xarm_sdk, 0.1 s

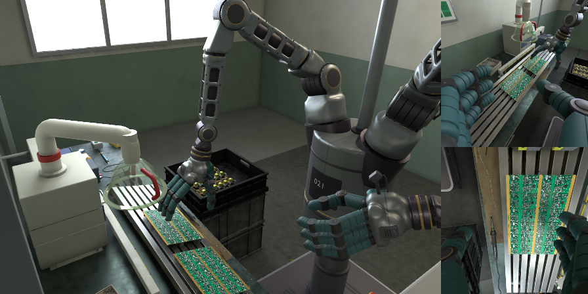R 614 -325 879, 26 0 -97, 97 0 26, 198, tips 0 -114 232, 37 112 235, 0 112 235, -37 112 235. L 530 253 1164, 55 -76 -34, -81 -58 0, 99, tips 0 65 232, 37 -62 234, 0 -63 234, -37 -62 234. Camera 1162 729 1749, -50 -74 -44, -83 55 1
right.set_servo_cartesian([613.9, -325.2, 878.5, 165.1, 0.3, 90.2])
right.set_gripper_position(834)
right.move_thumb(0.0, -114.2, 231.8)
right.move_index(36.8, 111.7, 234.8)
right.move_middle(0.0, 112.0, 234.6)
right.move_ring(-36.8, 112.0, 234.6)
left.set_servo_cartesian([530.3, 253.5, 1164.4, 179.5, -69.9, -53.8])
left.set_gripper_position(419)
left.move_thumb(0.0, 65.2, 231.7)
left.move_index(36.8, -62.3, 234.2)
left.move_middle(0.0, -62.6, 234.3)
left.move_ring(-36.8, -62.3, 234.3)

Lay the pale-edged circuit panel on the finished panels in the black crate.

right.set_servo_cartesian([613.5, -326.6, 879.1, 165.1, 0.4, 90.2])
right.set_gripper_position(835)
right.move_thumb(0.0, -114.4, 231.7)
right.move_index(36.9, 111.4, 234.5)
right.move_middle(0.0, 111.4, 234.5)
right.move_ring(-36.9, 111.4, 234.5)
left.set_servo_cartesian([529.6, 253.0, 1164.5, 179.7, -69.8, -54.0])
left.set_gripper_position(422)
left.move_thumb(0.0, 65.7, 231.7)
left.move_index(36.9, -62.6, 234.2)
left.move_middle(0.0, -62.9, 234.3)
left.move_ring(-36.9, -62.6, 234.4)
